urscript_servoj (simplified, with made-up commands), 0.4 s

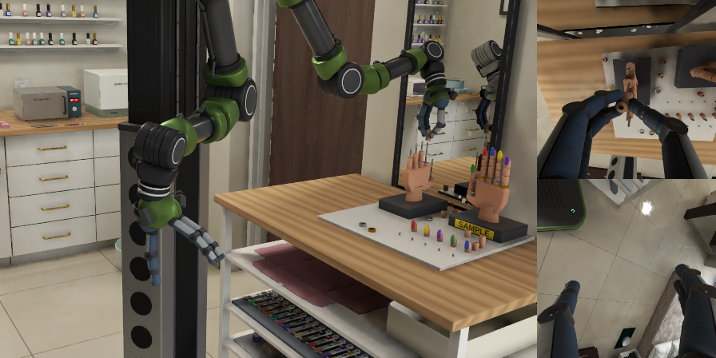R joints 86 -36 125 -10 -90 -86, 142 -371 141, 50 0 -87, 87 0 50, 126, tips 0 -75 146, 12 74 147, -12 74 147. L joints 56 29 78 35 -107 94, 426 652 256, -9 8 -99, 75 -65 -12, 4, tips 0 9 144, 12 -13 146, -12 -10 146. Torso joints 816. Base. Camera 708 -1375 637, -36 89 -27, 92 38 4
right: servoj([1.5054, -0.6275, 2.1846, -0.1719, -1.5692, -1.5035])
right: rq_move(0)
right: set_thumb([0.000, -0.075, 0.146])
right: set_index([0.012, 0.074, 0.147])
right: set_middle([-0.012, 0.074, 0.147])
left: servoj([0.9741, 0.5015, 1.3563, 0.6073, -1.8665, 1.6343])
left: rq_move(247)
left: set_thumb([0.000, 0.009, 0.144])
left: set_index([0.012, -0.013, 0.146])
left: set_middle([-0.012, -0.010, 0.146])
set_torso([0.816])
set_base([0.000, 0.000, 0.0000])

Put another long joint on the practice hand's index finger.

left: servoj([0.9738, 0.4849, 1.2771, 0.5918, -1.7857, 1.5772])
left: rq_move(255)
left: set_thumb([0.000, -0.005, 0.138])
left: set_index([0.012, -0.002, 0.141])
left: set_middle([-0.012, 0.002, 0.141])
set_base([0.000, 0.000, -0.0002])
